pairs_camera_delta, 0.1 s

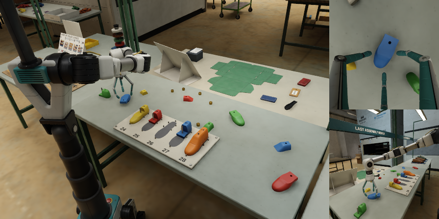R -284 -110 1814, 10 82 56, -97 -5 24, 88, tips 0 -50 199, 44 25 199, -43 25 200. Base. Camera 954, -10 -82 -57

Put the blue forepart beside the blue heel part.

position x=+1 y=+15 z=+10 rotation rx=+0.3 ry=-0.1 rz=+0.0 grip=+1 thumb thumb_x=+0 thumb_y=+0 thumb_z=+0 index index_x=+0 index_y=+1 index_z=+0 middle middle_x=+0 middle_y=+0 middle_z=+0 | base forward=+0 left=+0 turn_left=+0.0
